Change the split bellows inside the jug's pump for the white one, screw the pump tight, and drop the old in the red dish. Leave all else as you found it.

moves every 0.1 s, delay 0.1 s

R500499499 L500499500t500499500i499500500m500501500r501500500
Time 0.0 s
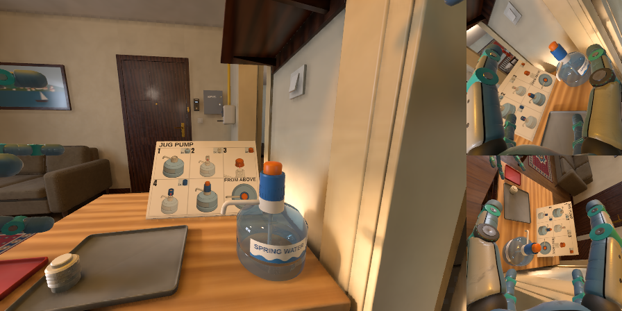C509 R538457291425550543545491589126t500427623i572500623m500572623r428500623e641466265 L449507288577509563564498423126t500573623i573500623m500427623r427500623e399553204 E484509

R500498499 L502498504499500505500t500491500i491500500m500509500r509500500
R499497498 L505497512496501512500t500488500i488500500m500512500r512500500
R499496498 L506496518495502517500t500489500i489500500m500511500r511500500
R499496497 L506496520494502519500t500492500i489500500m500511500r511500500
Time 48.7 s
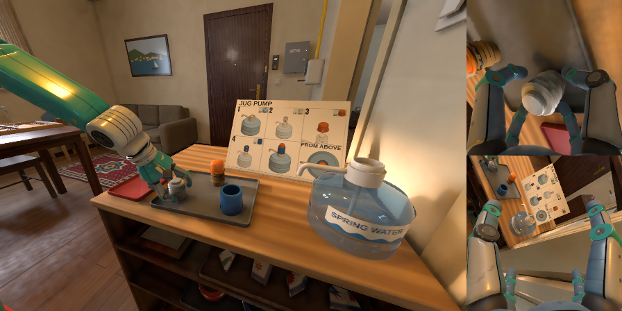C521 R565443235487550586597491521126t500427623i572500623m500572623r428500623e613449139 L458563347533588535510534406057t500535624i535500623m500465624r464500623e384473317 E535522

Lt500494500i494500500m500506500r506500500
Lt500494500i494500500m500506500r506500500
Lt500499500i494500500m500501500r506500500
L500498500t500497499i497500499m500504499r503500499
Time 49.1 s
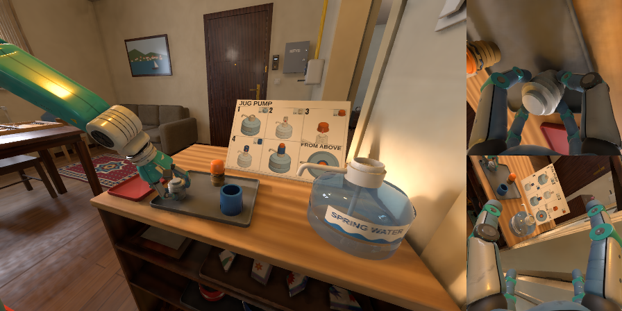C521 R565443235487550586597491521126t500427623i572500623m500572623r428500623e613449139 L458563347533588535510534406047t500530624i530500624m500469624r470500624e384473317 E535522

L500497500t500493497i492500497m500510496r508500497
L500495500t500489496i487500495m500515495r513500495
L500492500t500489496i486500495m500516495r515500495
L500488500m500515495
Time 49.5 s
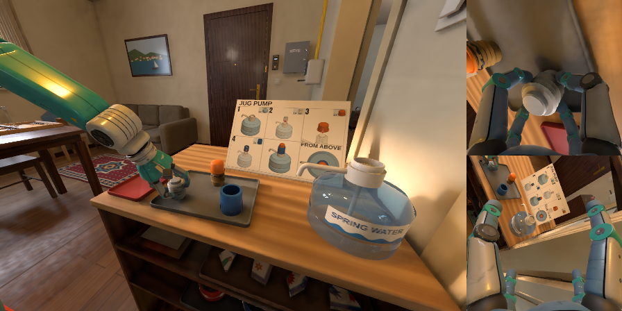C521 R565443235487550586597491521126t500427623i572500623m500572623r428500623e613449139 L458562347533588535510534406045t500529623i529500623m500471623r471500623e383472317 E535522

L500483500
L500484500
L500491500
hold
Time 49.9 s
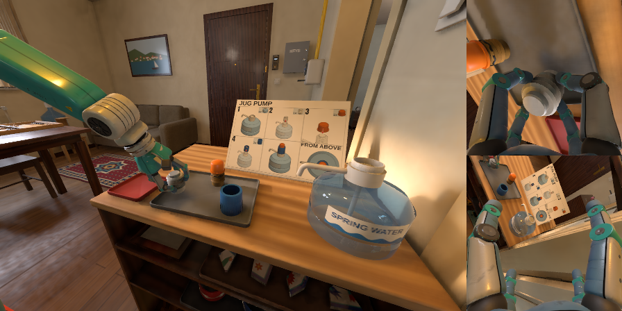C521 R565443235487550586597491521126t500427623i572500623m500572623r428500623e613449139 L458557347533588535510534406044t500529623i529500623m500471623r471500623e383469315 E535522

L499498500
hold
L504492499500501500500
L513482498500502500500
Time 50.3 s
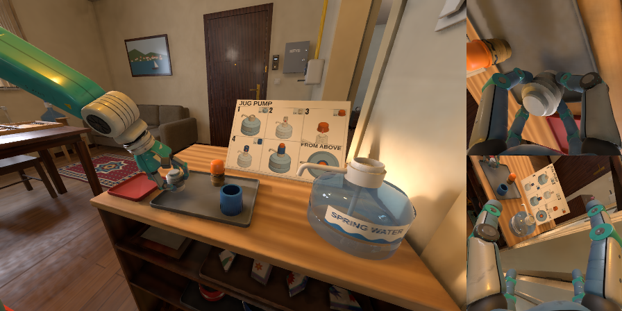C521 R565443235487550586597491521126t500427623i572500623m500572623r428500623e613449139 L458556347533588535509534406044t500529623i529500623m500471623r471500623e383468315 E535522

L523470498499503501500
L530461498499504501500e510491508
L534457497499505501500e515492511
L536456496499505501500e517494513
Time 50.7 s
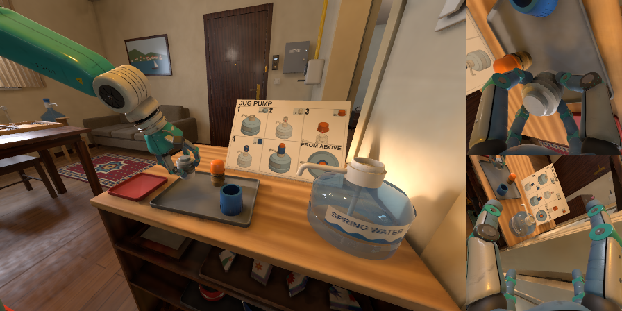C521 R565443235487550586597491521126t500427623i572500623m500572623r428500623e613449139 L470541346534589532503533406044t500529623i528500623m500471623r471500623e387465318 E535522

L537457496499505501500
L539460495500505501500
L543465493500505501500
L546469491499505500500
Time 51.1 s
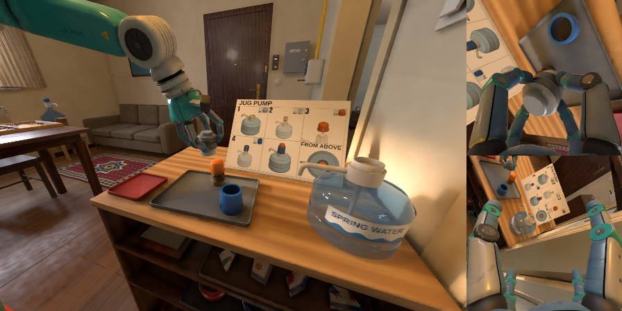C521 R565443235487550586597490521126t500427623i572500623m500572623r428500623e613449139 L487524343534589529496532405044t500529623i528500623m500471623r471500623e397464326 E535522

L548473489499505500500
L549478488500505501500
L551483486500505501500e553500518
L552489485499505500500
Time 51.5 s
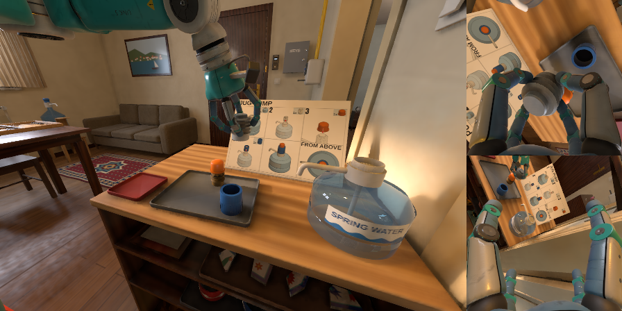C521 R565443235487550586597491521126t500427623i572500623m500572623r428500623e613449139 L508515338535590525488531406044t500529623i528500623m500471623r471500623e418465336 E535522

L552493484499505500500
L552498483500505500500
L552501483500505500500
L552502483500505500500
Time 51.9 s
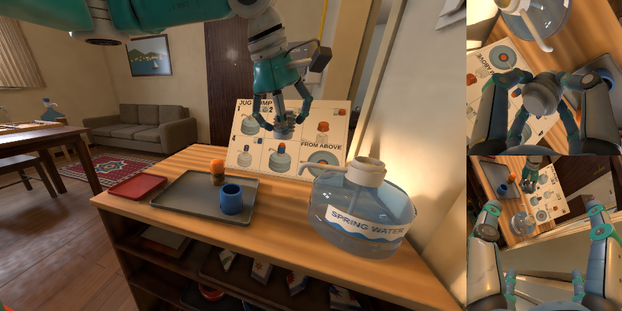C521 R565443235487550586597491521126t500427623i572500623m500572623r428500623e613449139 L531514331537591521481530406044t500529623i528500623m500471623r471500623e442468339 E535522

L551503482500505500500
L550503483500505500500
L542502486499504500500
L529500489500503499500
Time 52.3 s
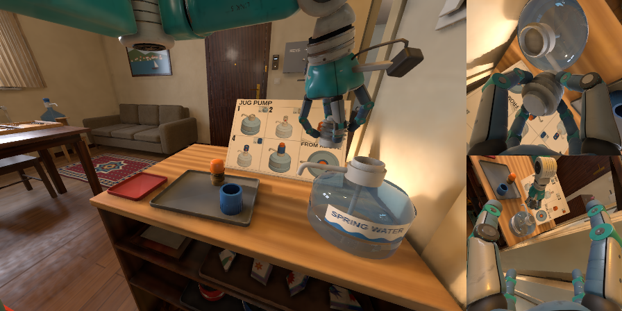C521 R565443235487550586597491521126t500427623i572500623m500572623r428500623e613449139 L550516325537591518475529408044t500529623i528500623m500471623r471500623e459469336 E535522

L516499494500502499500
hold
L501498499
hold
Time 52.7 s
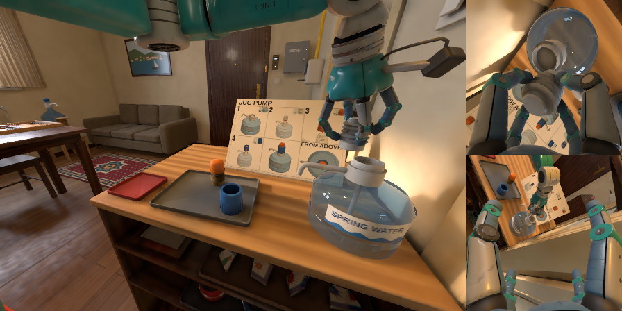C521 R565443235487550586597491521126t500427623i572500623m500572623r428500623e613449139 L556516323538591517473528408044t500529623i528500623m500471623r471500623e467470334 E535522

hold
L508500496
L516501493m499514496r514501495
L519502492
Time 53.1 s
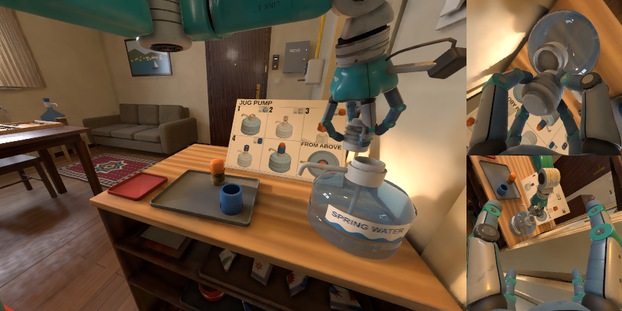C521 R565443235487550586597491521126t500427623i572500623m500572623r428500623e613449139 L560517321538591517473528408044t500529623i528500623m500471623r471500623e470471332 E535522

L516504494
L510507496
L504508497
hold
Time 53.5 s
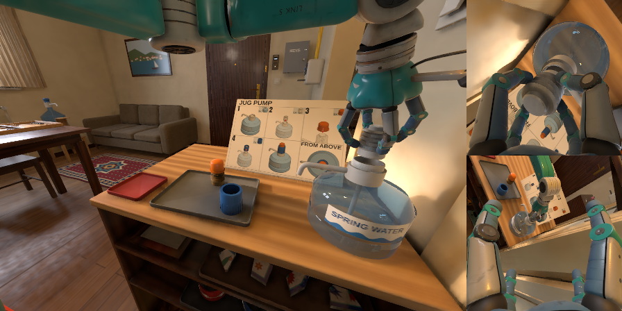C521 R565443235487550586597491521126t500427623i572500623m500572623r428500623e613449139 L565520320538591517473528408044t500529623i528500623m500471623r471500623e475473330 E535522

L500500499
hold
Li488501496m499514496r514501495
Li488501496m499514496r514501495
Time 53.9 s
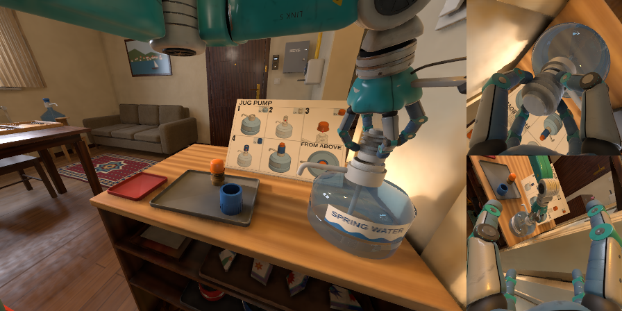C521 R565443235487550586597491521126t500427623i572500623m500572623r428500623e613449139 L565521320538591517473528408044t500529623i529500623m500471623r471500623e475473330 E535522

L499498500i487501496m499514495r514501495
L499499500i487501496m499514495r514501495
L499500500i487501496m499514495r514501495
L499502499i488501496m499514496r515501495
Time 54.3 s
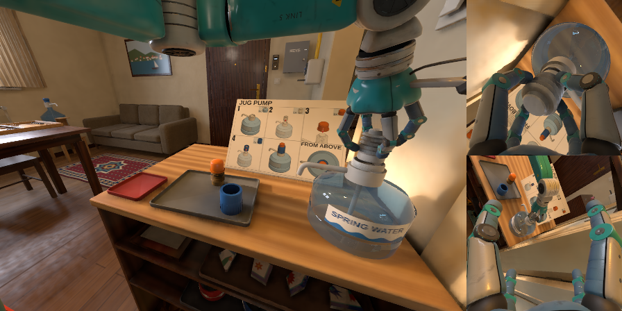C521 R565443235487550586597491521126t500427623i572500623m500572623r428500623e613449139 L565521320538591517473528408044t500529623i528500623m500471623r471500623e475473330 E535522

L499503499i488501496m499514496r515501495
L499504499i487501496m499514496r514501495
L499505500i487501496m499514495r514501495
L500506500i487501496m499514495r514501495
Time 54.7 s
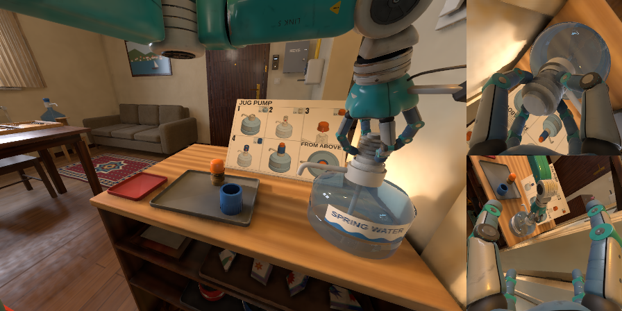C521 R565443235487550586597491521126t500427623i572500623m500572623r428500623e613449139 L565524320538591517473528408044t500529623i528500623m500471623r471500623e475474330 E535522

Li488501496m499514495r515501495
Li488501496m498514496r515501495
L499499499i488501496m498514496r514501495
Li487501496m498514496r514501495
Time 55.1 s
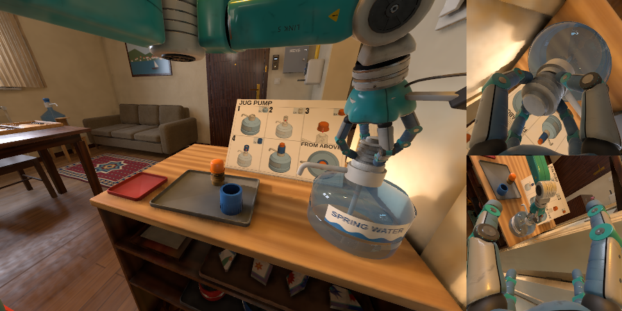C521 R565443235487550586597491521126t500427623i572500623m500572623r428500623e613449139 L565525320538591517473528408044t500529623i529500623m500471623r471500623e475475330 E535522

Lt500492498i490501497m499510497r511501496
L500498500t500497499i497500499m500504499r504500499
Lt500501500i501500500m500499500r499500500
L500497500t500502500i502500500m500498500r498500500
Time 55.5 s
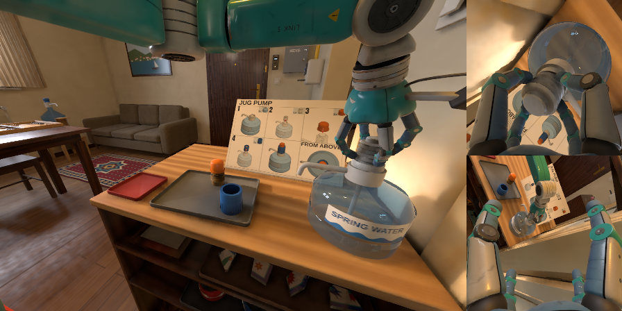C521 R565443235487550586597491521126t500427623i572500623m500572623r428500623e613449139 L565525320538591517473528408046t500530623i530500623m500470623r470500623e475475330 E535522

Lt500503500i503500500m500497500r497500500
L499496499t500504500i504500500m500496500r496500500
L499494499t500509500i509500500m500490500r491500500
L497483498t500508500m500492500
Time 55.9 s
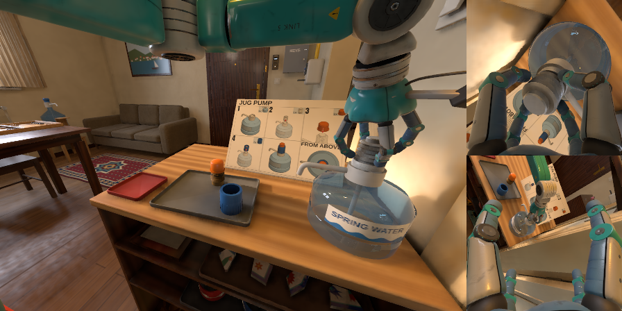C521 R565443235487550586597491521126t500427623i572500623m500572623r428500623e613449139 L565524320538591517473528408056t500535623i534500623m500465623r465500623e475474330 E535522

L494471498i506500500m500494500
L490463499500498500500
L486463502500496501500i502500500
L473474511500493501500
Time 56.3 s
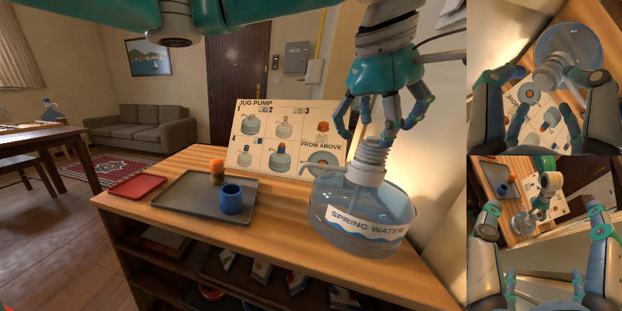C521 R565443235487550586597491521126t500427623i572500623m500572623r428500623e613449139 L561511320537591518475528407067t500540623i540500623m500460623r460500623e472467331 E535522

L459487522500489501500
L451494527500488501500
L450494527500488501500
L451495526500488501500
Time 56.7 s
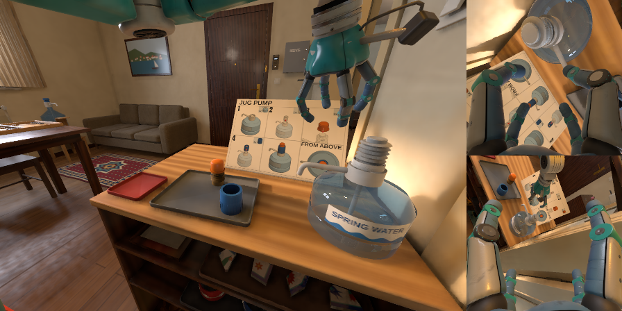C521 R565443235487550586597491521126t500427623i572500623m500572623r428500623e613449139 L541507330533591524491528405067t500540623i540500623m500460623r460500623e454464337 E535522

L451497527501488501500
L451502527501488500500
L452506526501488500500
L453512525500488500500
